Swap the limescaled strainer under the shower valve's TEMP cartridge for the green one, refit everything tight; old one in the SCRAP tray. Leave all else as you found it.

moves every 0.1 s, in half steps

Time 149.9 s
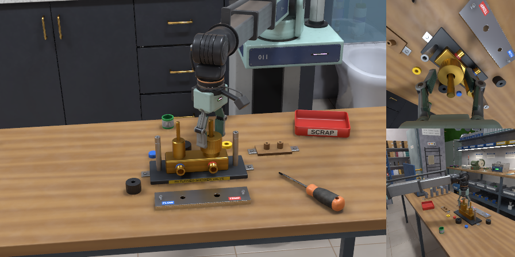C527 R505676577500600500430500429063e513622601

R500500500500598500500
R500500500500552500500
hold
hold
hold
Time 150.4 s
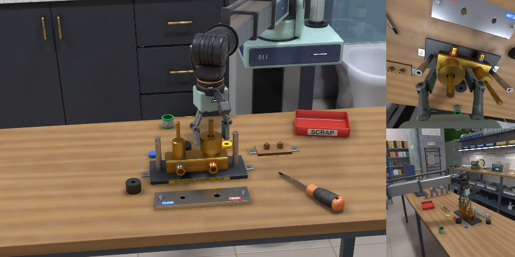C527 R505676577500600500406500466063e513622600

R500500500500498500482
hold
hold
hold
hold
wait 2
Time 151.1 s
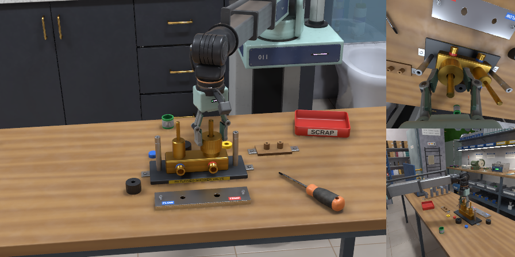C527 R505676577500600500406500465053e513622600

hold
R500500500500492500500
R500500500500452500500
R500500500500404500500
R500500500500368500500
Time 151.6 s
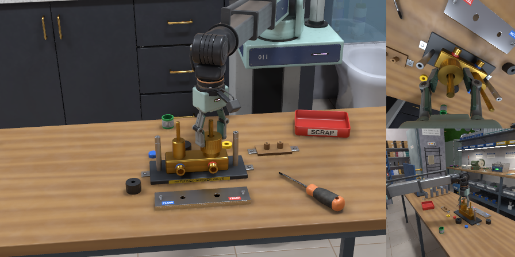C527 R505676577500600500424500435053e513622600

R500500500500356500500
R500500500500352500500
R500500500500352500500
R500500500500352500500
R500500500500352500500
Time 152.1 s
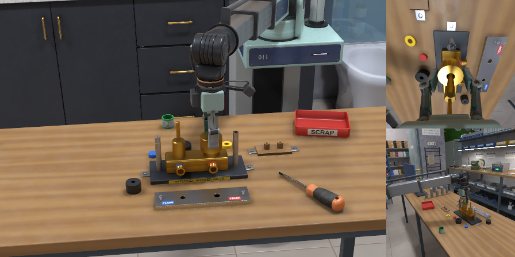C527 R505676577500600500525500403053e513622600

R500500500500352500500
R500500500500352500500
R500500500500352500500
R500500500500352500500
R500500500500352500500
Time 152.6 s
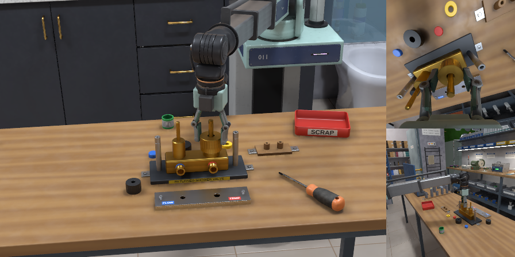C527 R505675577500600500595500469053e513622601

R500500500500352500500
R500500500500352500500
R500500500500352500500
R500500500500352500500
R500500500500352500500
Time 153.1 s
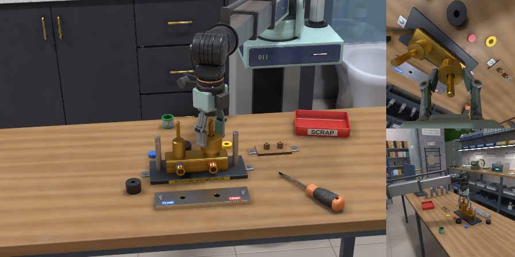C527 R505675577500600500561500579053e513622601

R500500500500352500500
R500500500500352500500
R500500500500352500500
R500500500500360500500
R500498500500402500500
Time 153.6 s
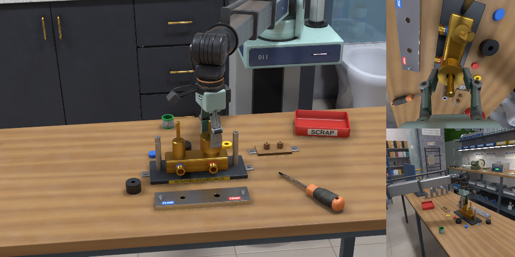C527 R505675577500600500467500594053e513622600

R500496500500450500500
R500494500
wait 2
R500500500500500500500
hold
R500496500
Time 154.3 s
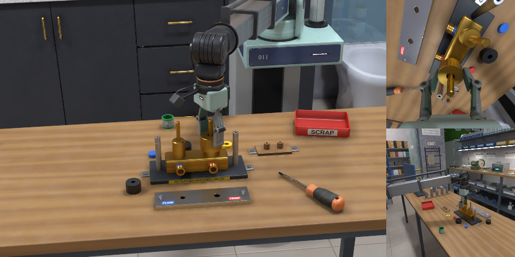C527 R505675577500600500447500585053e513621600

R500474500
R500450500
R500428500
R500416500
R502410500500506500500
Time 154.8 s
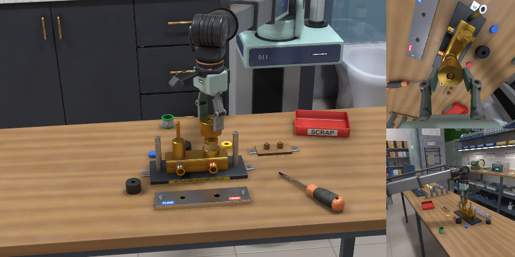C527 R505662577500600500447500585053e513612600

R504410499500514500500
R513426492500532500500
R528446483500548500500
R554472467500566500500
R576496456500578500500
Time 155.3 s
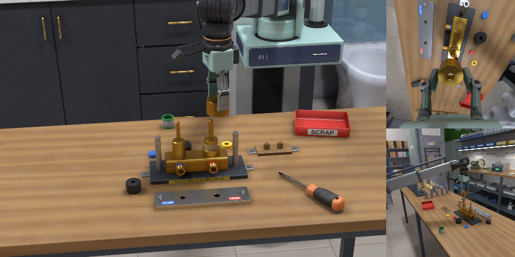C527 R511649573500600500477500597053e517599598

R591522445500594500500
R593544445500604500500
R583562450500612500500
R572576458500616498500
R556590467500616498500
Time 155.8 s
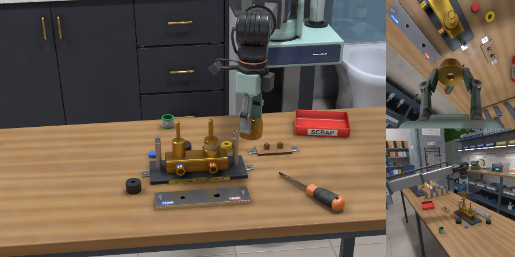C527 R529661563500600500554500584053e533607587

R543598475500616498500
R529610481500614500500
R520614487500610500500
R513604492500594500500
R506584497500572500500
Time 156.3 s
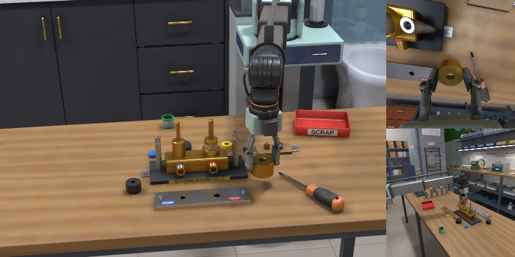C527 R535683559500600500597500525053e539628583

R502558500500542500500
R500538502
R500520500
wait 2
R500500500
hold
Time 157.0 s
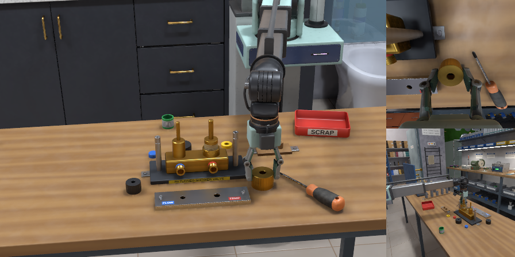C527 R535692559500600500600500507053e539636583

R500500500500500500517
hold
hold
hold
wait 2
R500474500
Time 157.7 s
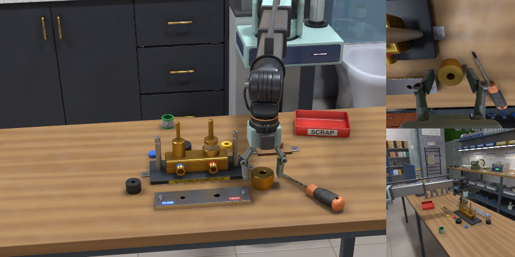C527 R535692559500600500600500507070e539636583

R498444500
R494408503
R487386508
R474376516
R461378524
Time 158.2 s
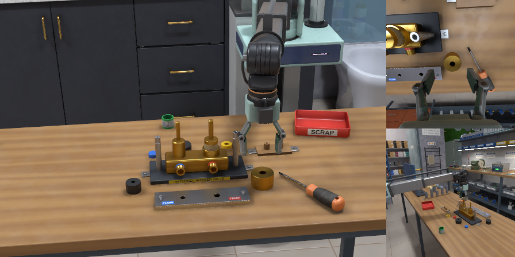C527 R534675560500600500600500507070e537619584

R441394536
R424412546500500500464
R406436557
R400458560
R407482555
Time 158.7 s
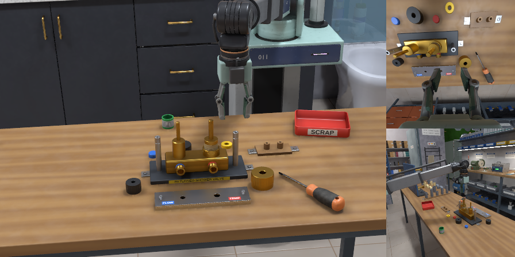C527 R519655569500600500600500507046e523603594

R424504546
R450528530
R470548517
R487560506
R494562503
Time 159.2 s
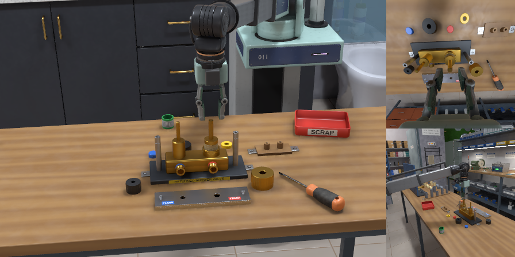C527 R506659577500600500600500507034e513608600

R498556502
R500550500
R500532500
hold
R500504500
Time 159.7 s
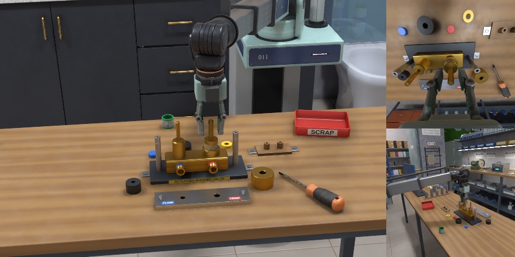C527 R505669577500600500600500507034e513616600

R500502500500500500473
hold
hold
hold
hold
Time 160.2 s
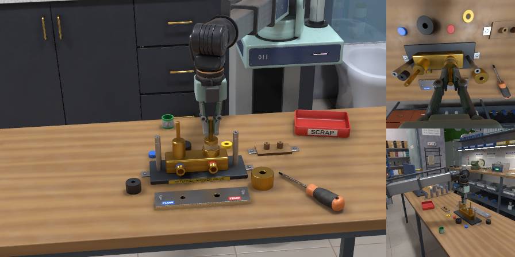C527 R505670577500600500600500507011e513617600

hold
hold
R500500500500500500495
hold
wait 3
R500476500
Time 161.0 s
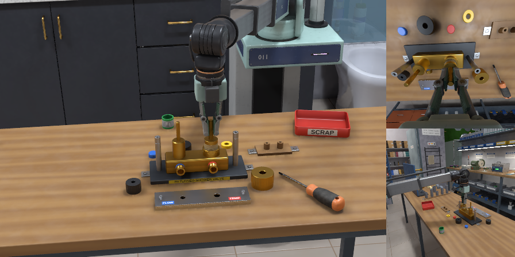C527 R505670577500600500600500507011e513617600

R500450500
R501430506
R501428516
R499446543
R497468569
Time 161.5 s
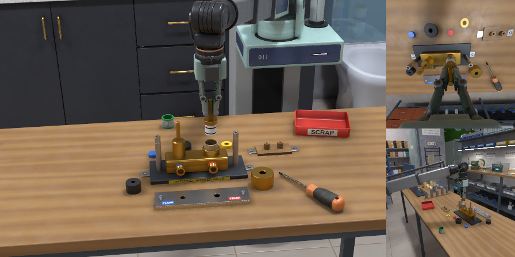C527 R505658580500600500600500507011e513606603

R495492598
R495512612
R498536616
R497558610
R498582587
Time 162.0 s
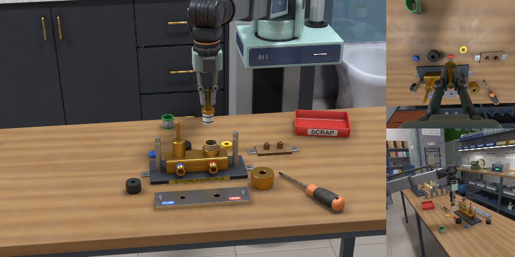C527 R504663605500600500600500507011e513610626

R498596565
R498594539
R497580521
R499558508
R500540502
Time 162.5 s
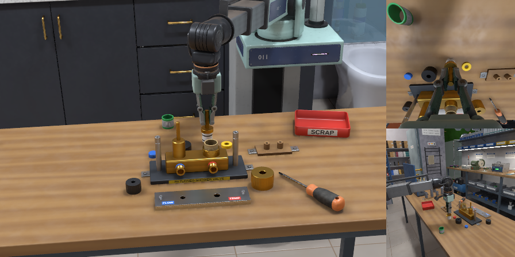C527 R504681612500600500600500507011e513626635

R500520500
R500508500
hold
hold
R500500500500500500523
hold
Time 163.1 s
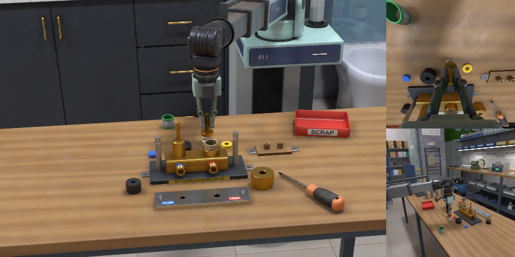C527 R504683612500600500600500507012e513629635

hold
hold
hold
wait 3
R500474500
R500450500
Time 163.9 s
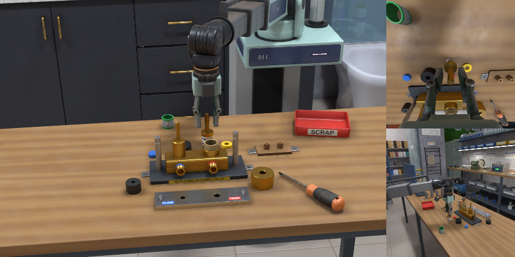C527 R504682612500600500600500507034e513628635

R501432496
R500432488
R502442461
R501456431500500500516
R505474400
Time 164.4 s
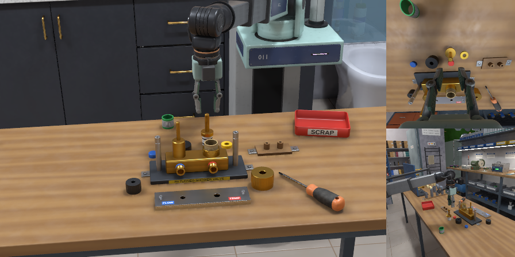C527 R504668604500600500600500507039e513616629

R504490382
R505506376
R505520380
R504534406
R504546437
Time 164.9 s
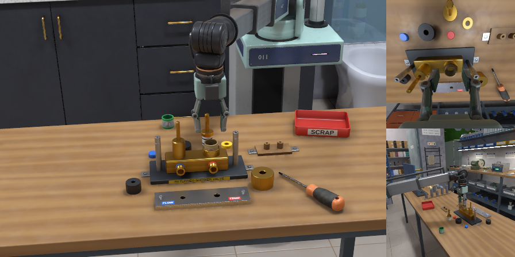C527 R505671580500600501600500507050e513617604

R501550467
R500548488
R500530498
R500516500
hold
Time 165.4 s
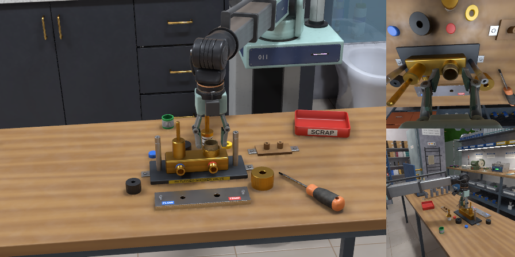C527 R505678577500600500600500507050e513624600

hold
R500500500500500500480
hold
hold
hold
R500500500
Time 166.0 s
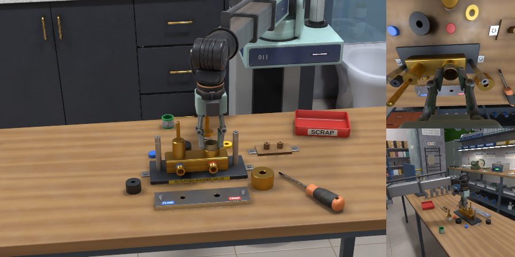C527 R505678577500600500600500507033e513624600

hold
hold
R500472500
R504446501
R518422511
R536418525
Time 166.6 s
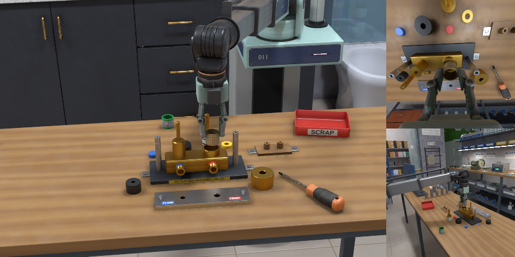C527 R507669578500600500600500507033e514618601

R561428543
R584442558
R602462569
R607474572
R609486574
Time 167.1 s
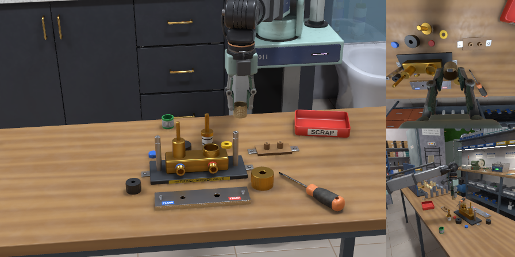C527 R524659590500600500600500507033e530608613

R609492574
R611496576
R611498576
R611502576
R609504574
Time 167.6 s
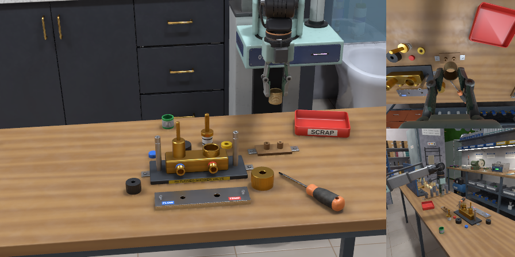C527 R551658608500600500600500507033e552607630

R609508574
R609514574
R607520572
R602526569
R588532559
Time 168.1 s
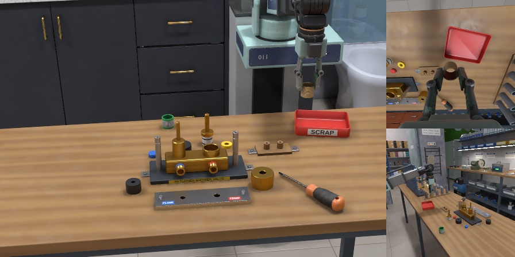C527 R574662624500600500600500507033e572611646

R573540549
R559550539
R550558533
R534560523
R521556515
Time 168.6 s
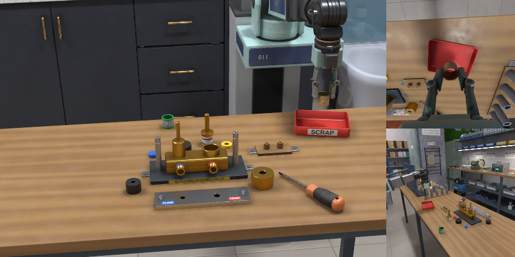C527 R586673631500600500600500507033e583620655

R507538507
hold
hold
R500500500
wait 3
R500518500
R500536500
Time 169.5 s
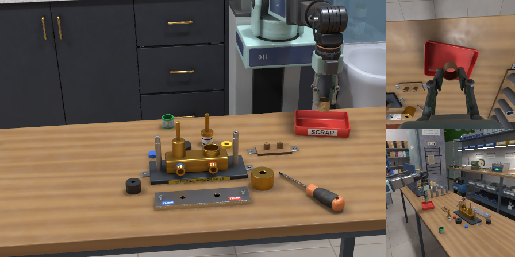C527 R586678632500600500600500507033e584625656

R500554500
R500560500
R500554500
R500540500
hold
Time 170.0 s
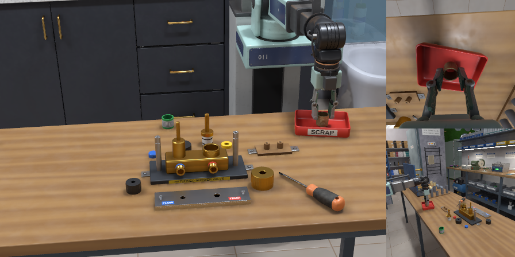C527 R586689632500600500600500507033e584635657

R500508500
hold
hold
hold
R500500500500500500517
hold
